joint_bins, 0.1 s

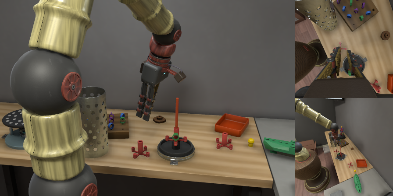R joints 36 -2 21 105 18 56 -98, 455 -224 152, 16 19 -97, 78 -62 1, 19. Torso joints 124. Base. Camera -527 -82 606, 91 -14 -38, -15 -99 0

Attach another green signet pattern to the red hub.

117 130 127 126 125 122 154 37 128 128 128 128
